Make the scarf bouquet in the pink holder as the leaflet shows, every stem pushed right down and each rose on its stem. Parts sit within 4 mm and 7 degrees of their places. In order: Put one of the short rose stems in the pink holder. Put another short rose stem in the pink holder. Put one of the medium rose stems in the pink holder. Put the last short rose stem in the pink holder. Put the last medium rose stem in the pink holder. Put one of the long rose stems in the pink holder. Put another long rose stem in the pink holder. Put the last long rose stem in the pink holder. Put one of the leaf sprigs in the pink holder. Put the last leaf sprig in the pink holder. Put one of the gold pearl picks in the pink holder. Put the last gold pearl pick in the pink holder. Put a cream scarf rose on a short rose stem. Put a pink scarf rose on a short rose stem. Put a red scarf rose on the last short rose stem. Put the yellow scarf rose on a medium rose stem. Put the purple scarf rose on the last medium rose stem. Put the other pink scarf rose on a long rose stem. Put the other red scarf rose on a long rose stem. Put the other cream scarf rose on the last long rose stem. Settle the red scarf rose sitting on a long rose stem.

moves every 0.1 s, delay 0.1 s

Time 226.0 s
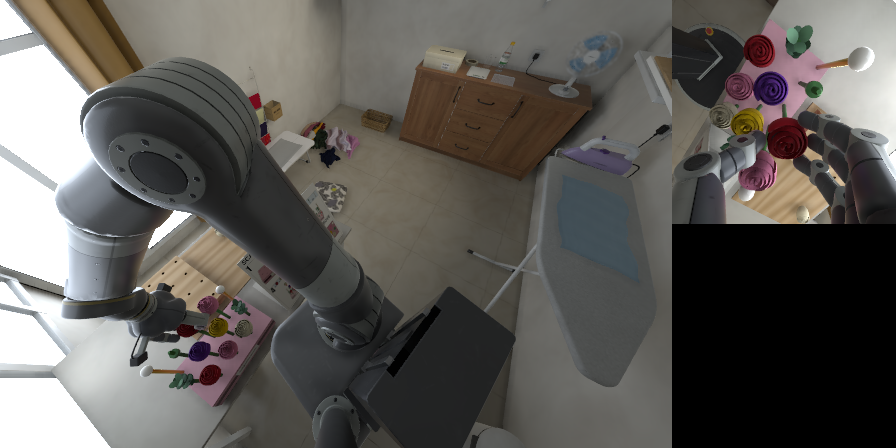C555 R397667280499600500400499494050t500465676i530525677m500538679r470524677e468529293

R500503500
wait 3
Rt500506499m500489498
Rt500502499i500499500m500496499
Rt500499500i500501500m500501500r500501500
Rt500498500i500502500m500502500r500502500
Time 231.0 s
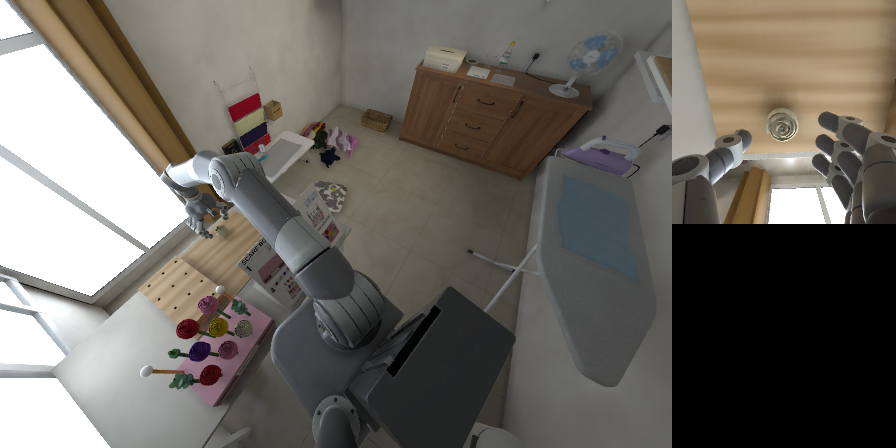C555 R364706392500600500441500419080t500448676i530550678m500550678r470550678e442593349

R500500500
hold
hold
R501507500t500508500i500492500m500492500r500492500
R502514500t500512500i500488500m500488500r500488500
R502518501t500512500i500488500m500488500r500488500
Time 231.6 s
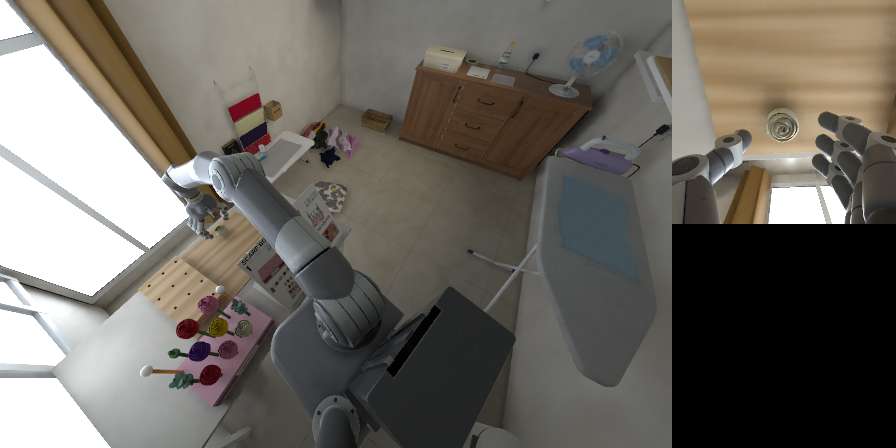C555 R364708393500600500441500420073t500450676i530547678m500547678r470547678e441594350

R501518501t500512500i500488500m500488500r500488500
R501516500t500512500i500488500m500488500r500488500
R501511500t500512500i500488500m500488500r500488500
R501506500t500499500i500488500m500501500r500488500
Ri500488500r500488500
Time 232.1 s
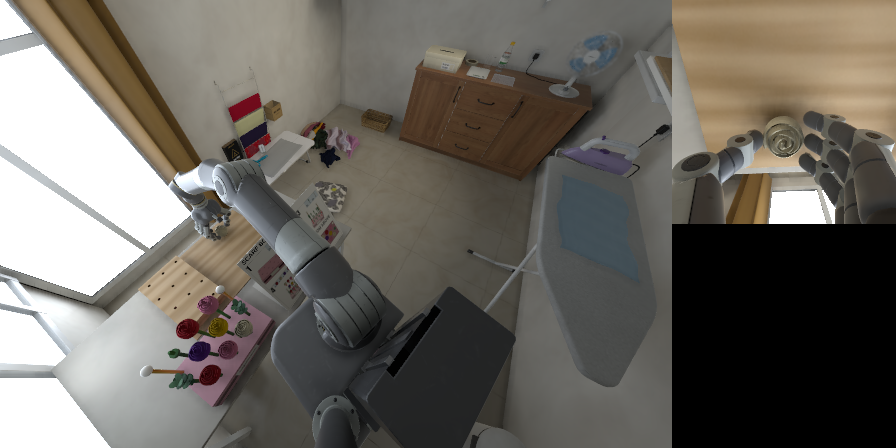C555 R365715393499600500441500420050t500463677i530528678m500536679r470528678e440599350

Rt500505499i500501500m500496499r500500499
Rt500510498i500503499m500493499r500502499
Rt500514497i500503499m500492499r500502499
Rt500511497i500499498r500500499
R500499500t500510498i500498499m500489498r500498499
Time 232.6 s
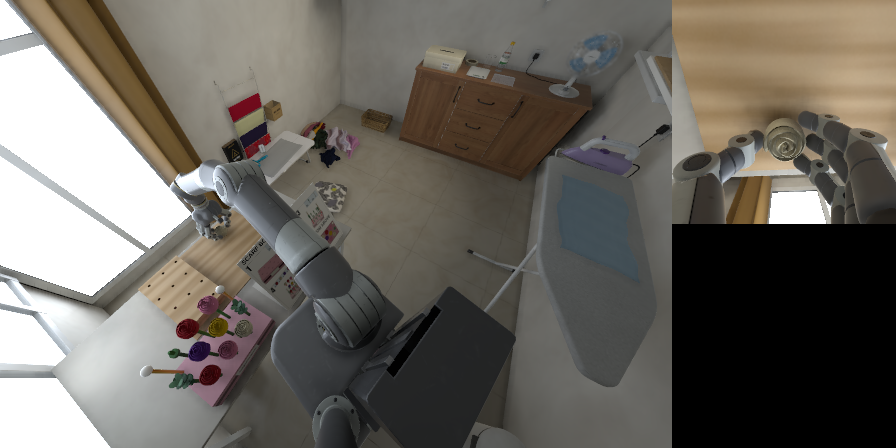C555 R365716393500600500441500420050t500465676i530525677m500538679r470524677e441599350

R500493500m500488498
R500485499
R501474495500499500500
R502465490500496500500
R503459481500491500500
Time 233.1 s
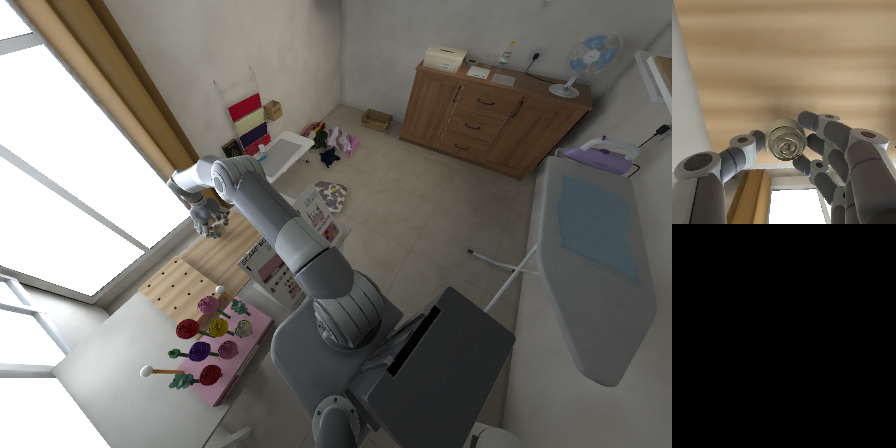C555 R365708391499600500442500419049t500466676i530525677m500538679r470523677e443590349

R504459472499486499500
R506463465499484499500
R507468460499484499500
R507472457500484499500e514466488
R507475456499484500500e514470488
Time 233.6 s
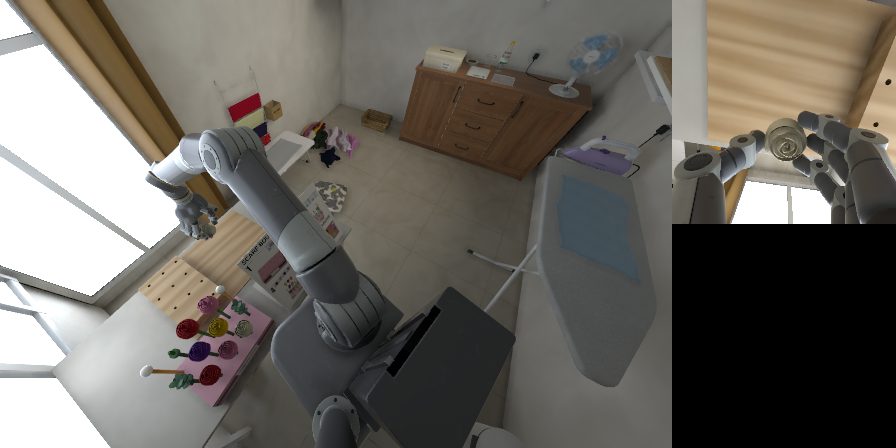C555 R368687374499600500466500406049t500466676i530525677m500538679r470523677e450567343

R508478455499484500500e512472486
R508480453499483499500
R508481452499483499500
R508481453499484499500
R508481453499484499500
